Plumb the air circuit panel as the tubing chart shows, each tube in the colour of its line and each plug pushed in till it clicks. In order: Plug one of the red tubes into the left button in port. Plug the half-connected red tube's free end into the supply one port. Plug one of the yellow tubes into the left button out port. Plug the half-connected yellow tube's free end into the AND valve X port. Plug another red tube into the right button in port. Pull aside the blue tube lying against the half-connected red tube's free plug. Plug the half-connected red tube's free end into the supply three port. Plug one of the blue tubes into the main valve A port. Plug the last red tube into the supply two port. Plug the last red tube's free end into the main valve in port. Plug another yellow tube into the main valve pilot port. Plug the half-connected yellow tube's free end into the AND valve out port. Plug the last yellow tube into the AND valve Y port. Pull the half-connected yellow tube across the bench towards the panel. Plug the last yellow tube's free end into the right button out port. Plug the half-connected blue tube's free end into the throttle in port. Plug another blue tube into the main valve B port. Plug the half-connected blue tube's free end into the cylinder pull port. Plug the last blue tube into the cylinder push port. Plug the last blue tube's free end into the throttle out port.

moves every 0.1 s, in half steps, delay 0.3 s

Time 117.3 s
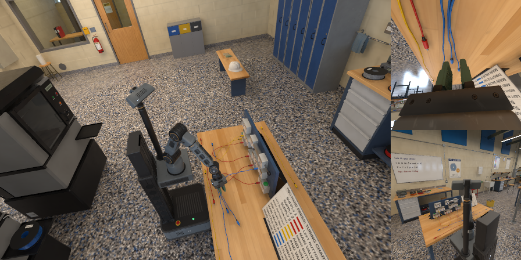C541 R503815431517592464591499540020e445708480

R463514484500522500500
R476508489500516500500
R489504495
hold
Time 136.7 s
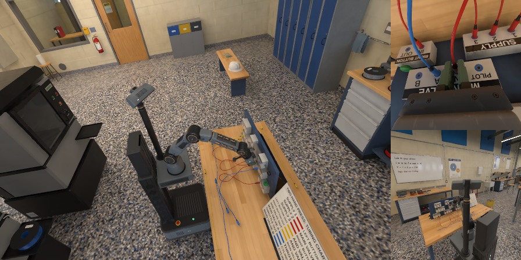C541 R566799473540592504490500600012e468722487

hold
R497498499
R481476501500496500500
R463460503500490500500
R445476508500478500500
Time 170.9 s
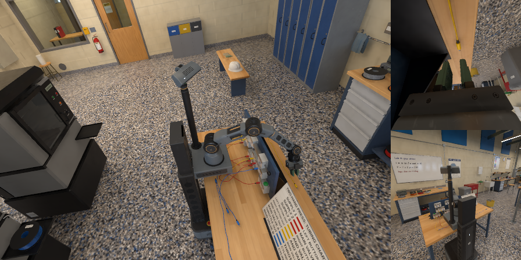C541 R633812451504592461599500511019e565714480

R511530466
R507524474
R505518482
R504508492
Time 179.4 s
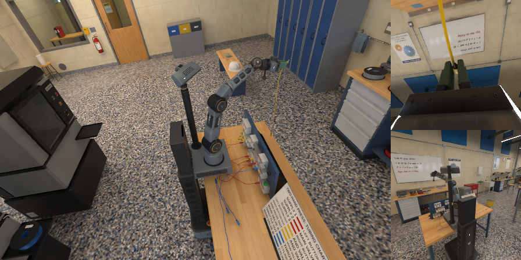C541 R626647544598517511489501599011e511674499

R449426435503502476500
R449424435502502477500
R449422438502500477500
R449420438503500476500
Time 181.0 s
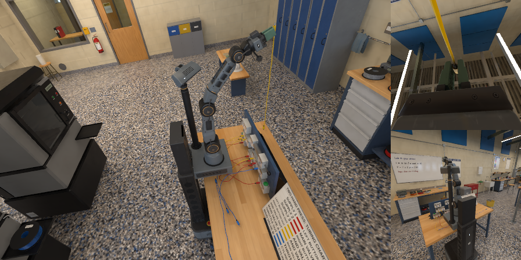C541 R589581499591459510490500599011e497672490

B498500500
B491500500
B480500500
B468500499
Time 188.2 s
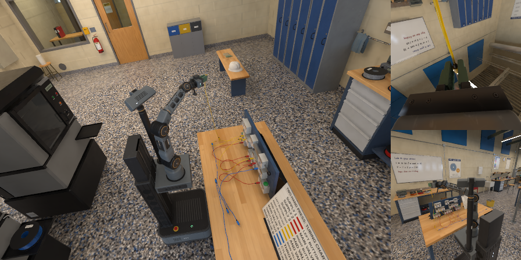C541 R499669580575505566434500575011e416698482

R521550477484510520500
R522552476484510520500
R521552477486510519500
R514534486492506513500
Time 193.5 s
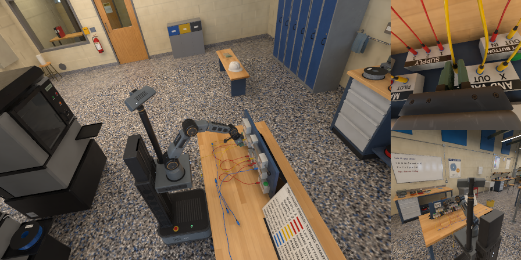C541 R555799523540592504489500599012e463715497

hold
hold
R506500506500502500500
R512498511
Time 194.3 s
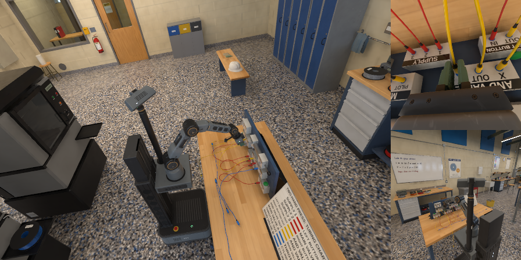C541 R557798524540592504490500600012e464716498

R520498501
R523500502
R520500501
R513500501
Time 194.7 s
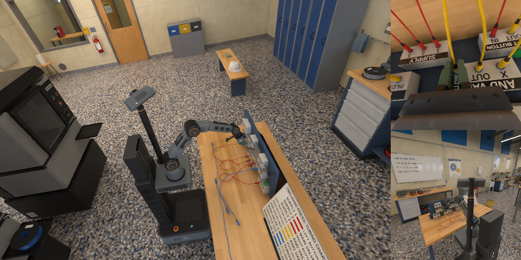C541 R559799525539592504490500600012e466718498

R503498501
R497498499
hold
R497498499
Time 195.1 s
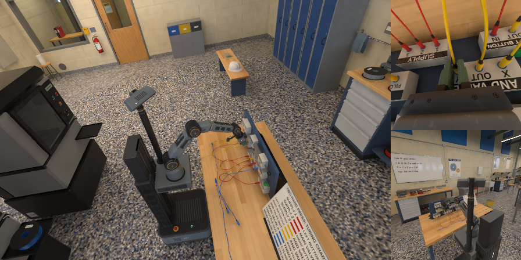C541 R561799525538592504490500600012e467720499

hold
hold
R500498500500500500514
R500498500500500500508
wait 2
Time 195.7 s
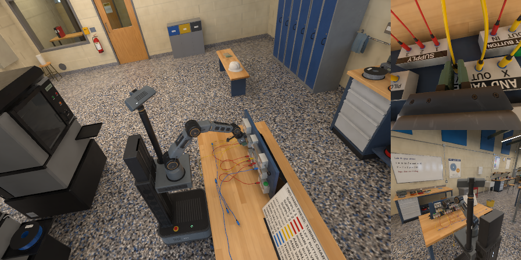C541 R561799525540592504490500600012e467719499

hold
hold
hold
R497498499501500502510
R481480501499502503500
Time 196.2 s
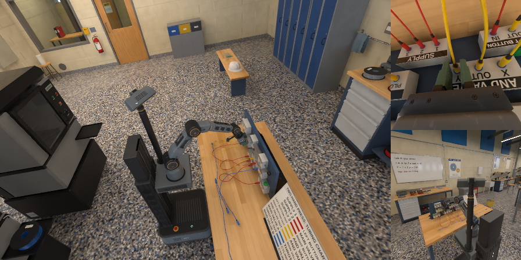C541 R561798525540592504490500600020e467719499

R460466501499502506500
R430486506499504510500
R410522512498508516500
R400540516499510520500
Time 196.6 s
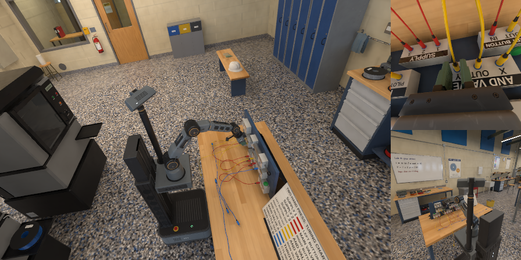C541 R558796525539592504491500600024e465718498

R397542516499508520500
R395540512501508519500
R394538511499508517500
R393534509498508516500
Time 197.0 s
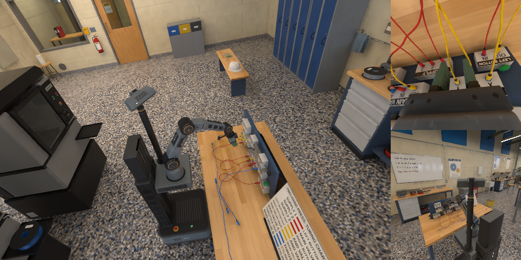C541 R539800528528596501496500600030e457712498

R392530507500506514500
R392528507502506513500
R391526506502506513500
R392526504502504513500
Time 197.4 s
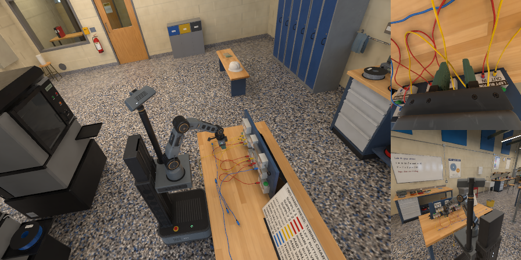C541 R516807530517599499502500600030e448707499

R394526503502504513500
R402524505501506512500
R414520504499506510500
R436514504501502509500
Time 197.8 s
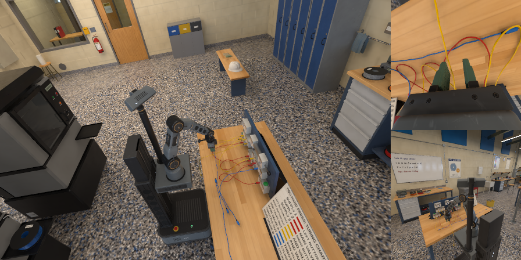C541 R492813531508600500506499600030e439703497

R458510502502502506500
R479506502
hold
hold
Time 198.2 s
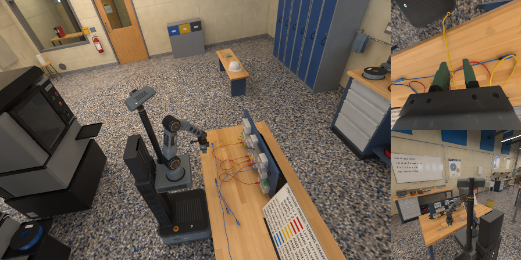C541 R476816532502600500509500600030e433702497

hold
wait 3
R499518488500500500494
R497538478500502500500
R496550476
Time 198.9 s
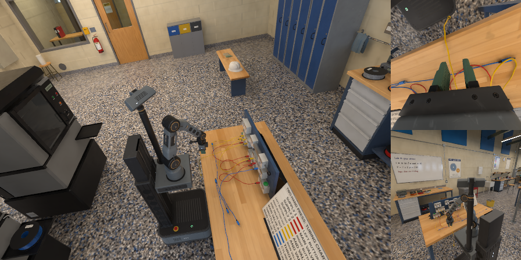C541 R474817532501600500510499600030e433701497

R498550482
R498546489
R499540496500502500500
R499534498
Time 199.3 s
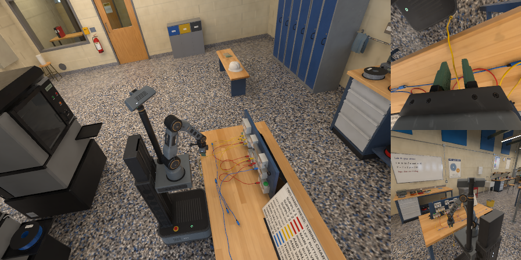C541 R474824528501600500510499599023e437703499

R500526500
R500514500
hold
hold
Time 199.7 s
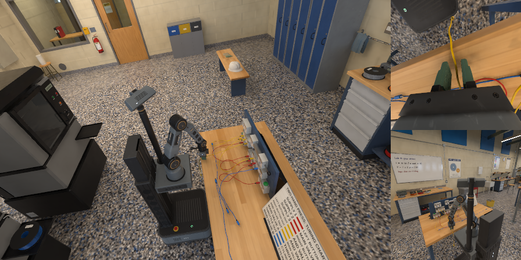C541 R474834527501600500511500599024e445707505

R500498500500500500476
hold
hold
hold
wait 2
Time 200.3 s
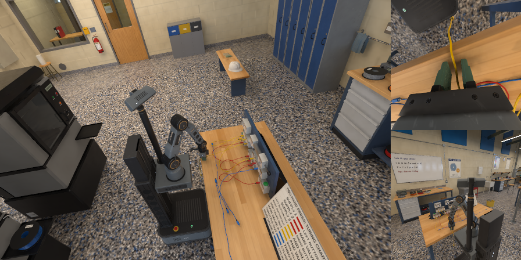C541 R474835527501600500511500599024e445708505

hold
hold
hold
R502470499
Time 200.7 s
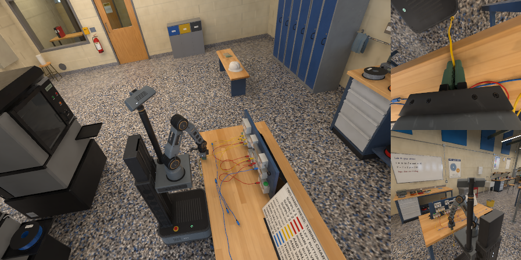C541 R474835527501600500511500599003e445707505

R502438499
R500412500
R501400502
R501394502
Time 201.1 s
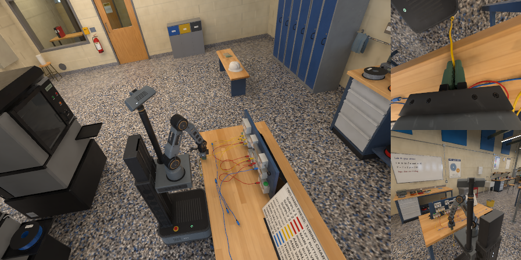C541 R474832527501600500511500599003e443706503

R502394499
R503394501
R506394501
R507398500498498501500
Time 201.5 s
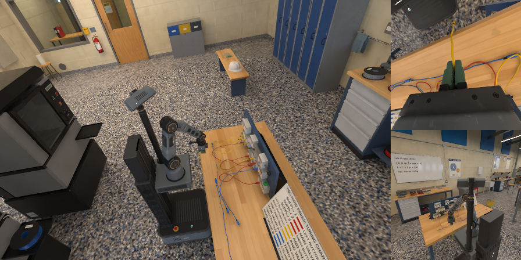C541 R474809527501600501511499599003e424699488

R509404499
R510410501
R512414499
R512420499500498500500
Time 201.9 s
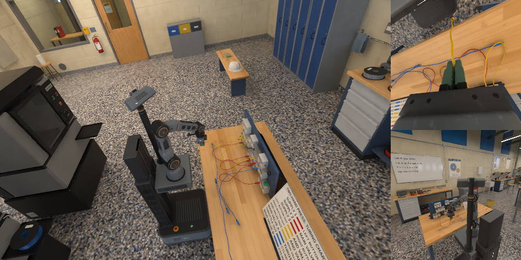C541 R475789527501600500511499599003e415698482

R512426499
R509442499
R509460503
R517478518500506500500
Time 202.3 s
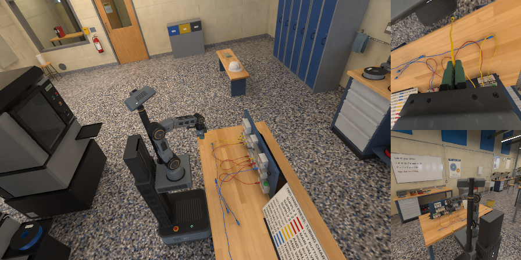C541 R477770527501600500510499600003e411699478

R524490532500512500500
R529496540500514500500
R532496541500514500500
R534496540500516500500
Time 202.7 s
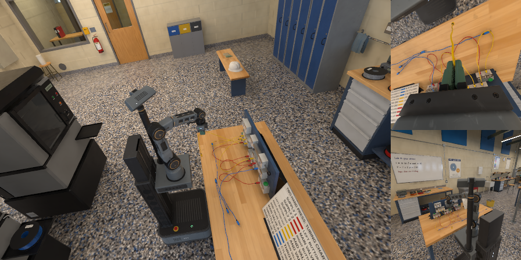C541 R480761528501600500511500599003e412698479

R533496538500516500500
R533496538502514499500
R533496538502514499500
R533496538500514500500
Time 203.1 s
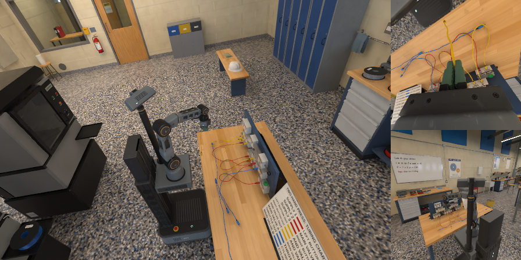C541 R488759538500600500524500597003e422699487

R532496537500514500500
R518498524
R506500508
hold
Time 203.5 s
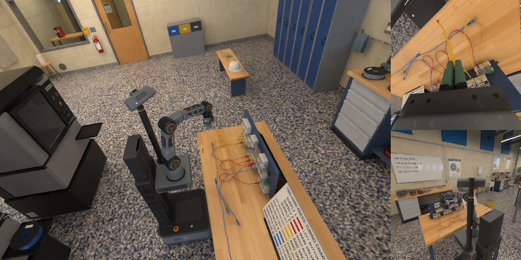C541 R495759546500600500534500594003e430700494

hold
hold
hold
hold
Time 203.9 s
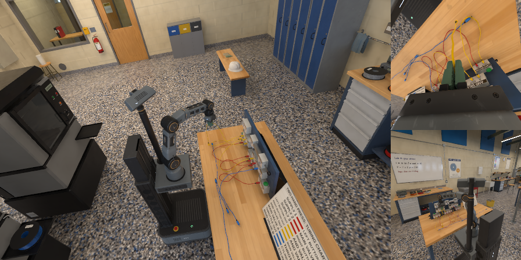C541 R497758548501600500536500593003e431701495

hold
hold
hold
hold
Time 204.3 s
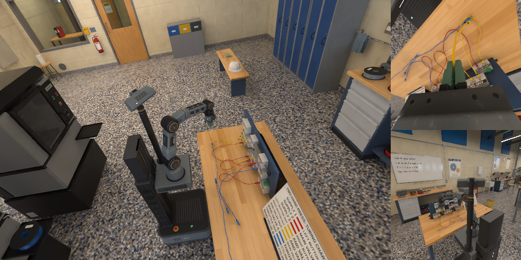C541 R497758548501600500536500593003e431701495

hold
hold
hold
hold
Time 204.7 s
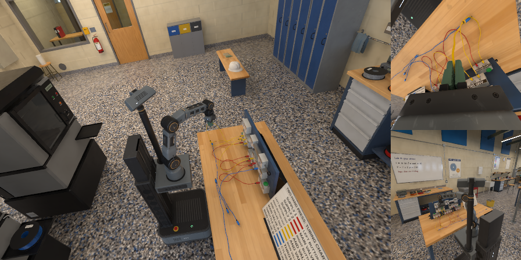C541 R497758548501600500536500593003e431701495

hold
hold
hold
hold
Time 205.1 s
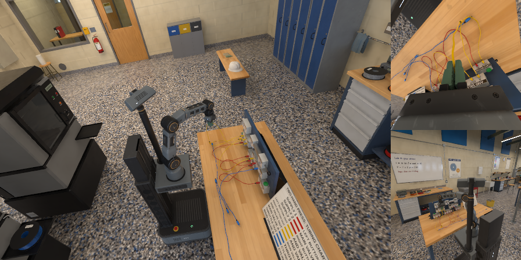C541 R497758548501600500536500593003e431701495

hold
hold
hold
hold
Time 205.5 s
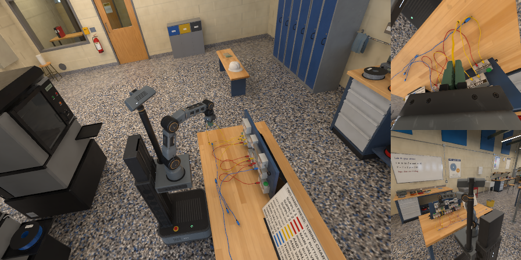C541 R497758548501600500536500593003e431701495

hold
hold
hold
hold
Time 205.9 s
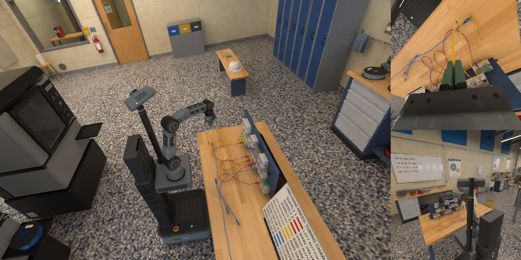C541 R497758548501600500536500593003e431701495

hold
hold
hold
hold
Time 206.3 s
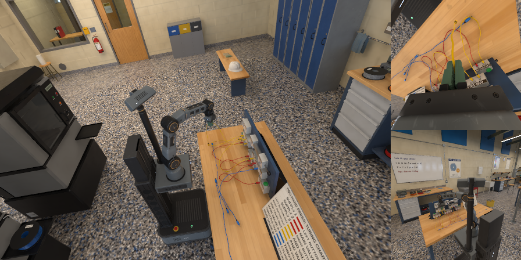C541 R497758548501600500536500593003e431701495

hold
hold
hold
hold
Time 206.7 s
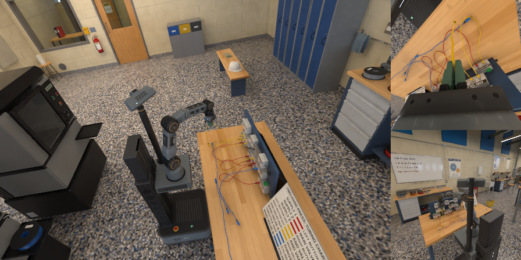C541 R497758548501600500536500593003e431701495

hold
hold
hold
hold
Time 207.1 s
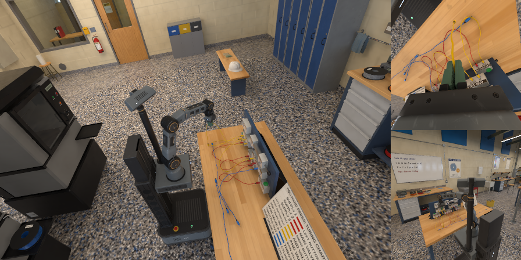C541 R497758548501600500536500593003e431701495

R495516496500502500500
R489534491
R487540487500502500500
R489538483
R493538468500502500500
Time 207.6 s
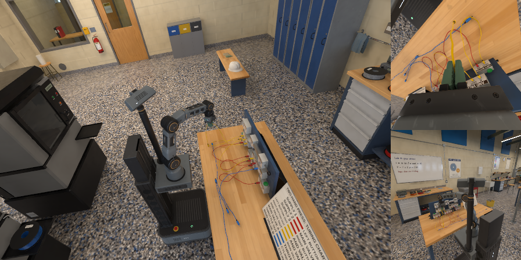C541 R496762548501600500537500593003e430700494

R497540452500504500500
R500540435500504500500
R502542427500504500500
R504546423
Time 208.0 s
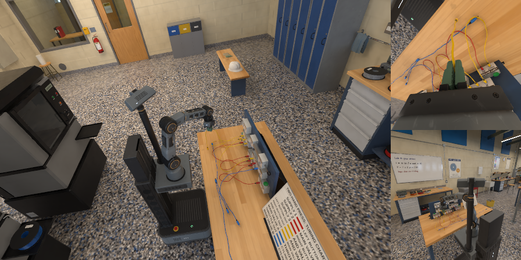C541 R494771541501600500539500592003e428700491

R505554425
R507562423499502498500
R509570424
R509576424
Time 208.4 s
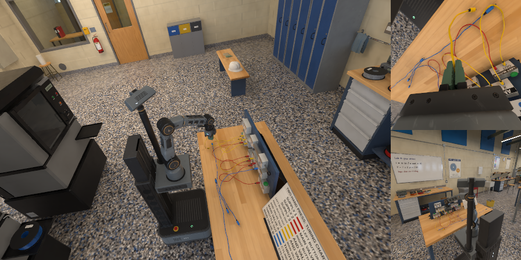C541 R494781525501600501540499591003e425699487

R511578426
R511576433
R509576441
R509576448
